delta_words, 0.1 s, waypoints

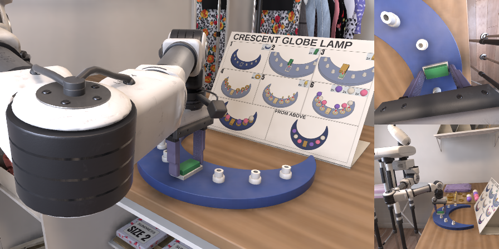R 3 294 590, 1 100 0, -64 0 -77, 64. Base. Camera 337, 0 34 94, 100 -1 0

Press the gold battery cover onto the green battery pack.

R left 2 up 18 away 2 tipaway 0 B500500500
